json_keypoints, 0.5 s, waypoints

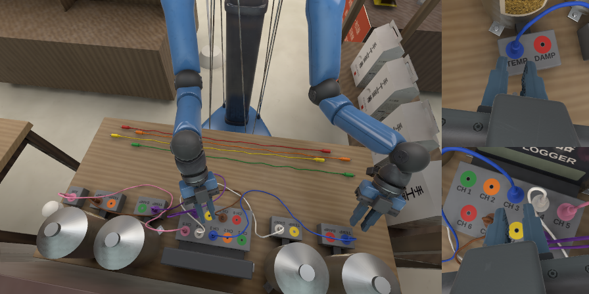R 712 -27 926, 56 27 -78, 47 -88 4, 20. L 667 410 903, 59 -18 -78, -35 -94 -5, 20. Base. Camera 817 39 1541, -47 -8 -88, -14 99 -2
{"right": {"points": [644.8, -58.6, 1019.9, 702.6, -9.0, 925.0, 721.4, -44.3, 926.5]}, "left": {"points": [596.1, 431.8, 996.8, 660.4, 391.1, 901.9, 674.4, 428.6, 903.8]}, "base": [0.0, 0.0, 0.000]}

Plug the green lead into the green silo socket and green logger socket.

{"right": {"points": [615.5, -90.2, 1094.0, 648.3, -61.4, 980.4, 673.4, -91.9, 987.0]}, "left": {"points": [596.2, 422.2, 1061.8, 636.1, 397.4, 949.6, 657.3, 430.5, 957.0]}}
